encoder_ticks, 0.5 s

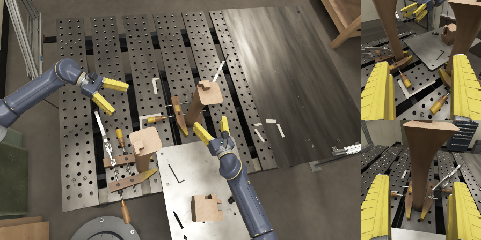R joints 81 52 -96 89 -55 3 -39, 794 -243 286, 75 62 -25, 63 -78 -5, 104. L joints 67 37 -60 70 -68 78 -91, 714 131 302, 3 -95 -30, -100 -5 7, 105. Camera 343 -154 1198, 41 3 -91, 37 -92 14
2971,2643,961,3063,1424,2083,1599,104,2806,2467,1369,2839,1274,2940,1012,105

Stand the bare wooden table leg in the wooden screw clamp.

2966,2644,968,3063,1422,2089,1594,104,2807,2467,1368,2839,1273,2940,1011,105
